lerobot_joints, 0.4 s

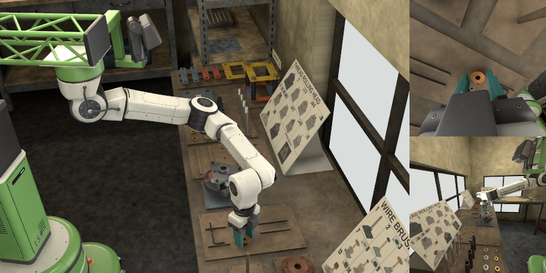R joints -29 72 94 80 -72 -83 -19, 830 -140 835, 0 0 -100, -56 -83 0, 42. Torso joints 428. Base. Camera 944 -1156 1962, -17 80 -58, 98 18 -5
{"j1.pos": -28.9, "j2.pos": 71.7, "j3.pos": 94.1, "j4.pos": 80.1, "j5.pos": -72.5, "j6.pos": -82.9, "j7.pos": -18.7, "grip.pos": 44, "t1.pos": 428.1, "forward.pos": 0.0, "left.pos": 0.0, "turn_left.pos": 0.0}

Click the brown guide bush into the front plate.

{"j1.pos": -28.8, "j2.pos": 71.4, "j3.pos": 94.2, "j4.pos": 79.6, "j5.pos": -72.2, "j6.pos": -82.6, "j7.pos": -18.4, "grip.pos": 2, "t1.pos": 428.1, "forward.pos": -0.1, "left.pos": 0.1, "turn_left.pos": 0.0}
